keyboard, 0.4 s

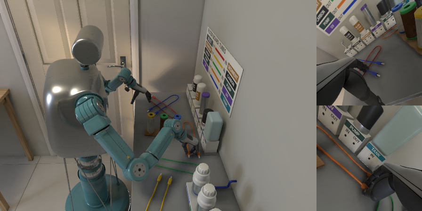R 199 909 847, 0 100 -3, 100 0 3, 8, tips 15 35 124, 20 58 125, 3 57 125. L -86 842 1219, -5 100 -2, -95 -5 -31, 96, tips 15 12 123, 21 -106 124, 4 -106 125. Base. Camera 928, 2 58 81, 100 -3 0

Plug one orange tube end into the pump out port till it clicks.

R> a5 r60 s29 k1 q9 x8
